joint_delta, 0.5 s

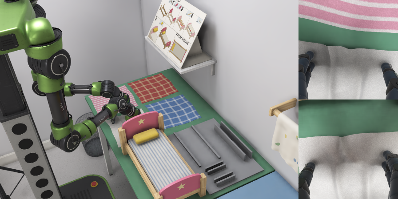R joints -29 -11 100 -22 -54 -144, 422 -73 8, 0 0 -100, -100 0 0, 126, tips 0 -75 145, 12 75 146, -12 74 146. L joints -28 -12 101 -22 -54 -145, 418 82 8, 0 1 -100, 100 0 0, 126, tips 0 76 145, 12 -74 146, -12 -74 146. Torso joints 678. Base. Camera 8 -1406 1292, 29 74 -61, 91 -42 -8

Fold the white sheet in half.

R501495513505488500479t500515500i500485500m500486500 L499501507501493498479t500486500i500514500m500516500 B500500500
